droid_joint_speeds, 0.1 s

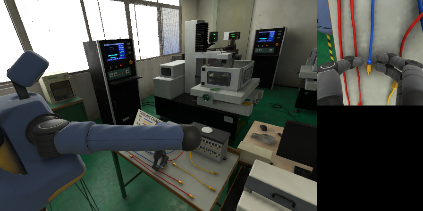R joints 84 49 -112 112 -67 -13 150, 636 -289 856, 0 0 -100, 100 2 0, 25, tips 0 -25 158, 15 23 160, -15 23 161. Torso joints 836. Base. Camera -15 -938 1787, 67 63 -40, 66 -74 -7

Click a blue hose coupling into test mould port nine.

[0.00, 0.00, 0.00, 0.00, 0.00, 0.00, 0.00, 0.88, 0.000, 0.049, 0.000, 0.000, -0.049, -0.001, 0.000, -0.059, -0.011, 0.000, 0.000, 0.000, 0.00]
